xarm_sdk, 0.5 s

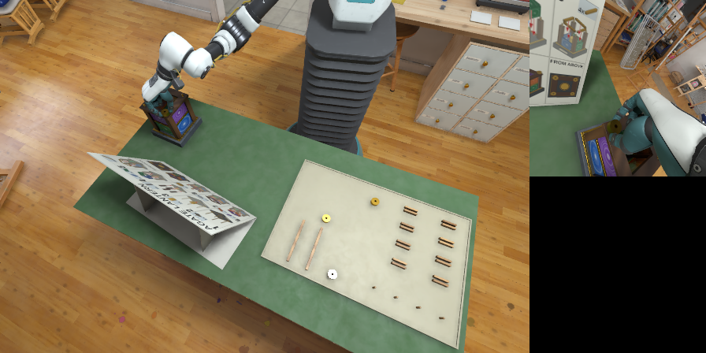R 477 -584 170, -1 -2 -100, 49 -87 1, 9, tips 11 30 124, 17 63 126, 6 45 70, -10 41 62, -22 40 56. Base. Camera 996 -111 823, -45 -13 -88, -20 98 -4
arm.set_servo_cartesian([477.4, -584.3, 169.5, 179.3, 1.0, 29.3])
arm.set_gripper_position(79)
arm.move_thumb(10.9, 29.6, 124.5)
arm.move_index(17.2, 62.7, 125.7)
arm.move_middle(6.3, 44.5, 69.5)
arm.move_ring(-10.1, 41.2, 62.1)
arm.move_little(-21.7, 40.2, 56.1)
base.move(0.0, 0.0, 0.0)

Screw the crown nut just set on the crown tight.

arm.set_servo_cartesian([477.3, -584.5, 168.6, 179.3, 1.0, 29.2])
arm.set_gripper_position(119)
arm.move_thumb(3.7, 27.7, 124.5)
arm.move_index(27.2, 64.6, 125.7)
arm.move_middle(6.3, 44.4, 68.7)
arm.move_ring(-10.2, 41.1, 61.3)
arm.move_little(-21.4, 40.2, 56.1)
base.move(-0.1, 0.0, 0.0)
